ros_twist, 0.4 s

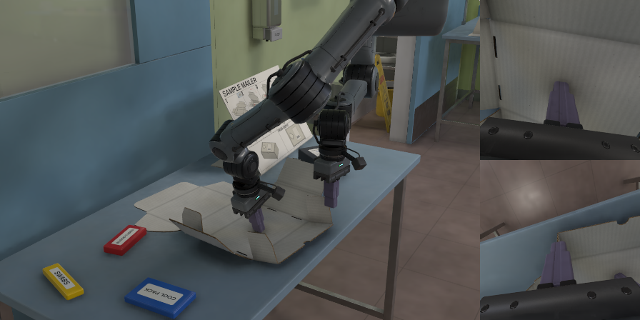R 151 157 933, -1 1 -100, 60 80 0, 0. L 338 171 866, -18 -25 -95, 57 76 -31, 0. Base. Camera 252 1482 1574, 9 -92 -37, -100 -9 -2

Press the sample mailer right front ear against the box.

right_twist: {linear: {x: 0.014, y: -0.008, z: 0.019}, angular: {x: 0.02, y: 0.01, z: 0.01}}
right_gripper: {position: 0.000}
left_twist: {linear: {x: 0.011, y: -0.005, z: 0.015}, angular: {x: -0.01, y: -0.02, z: 0.00}}
left_gripper: {position: 0.015}
cmd_vel: {linear: {x: 0.000, y: 0.000}, angular: {z: 0.000}}
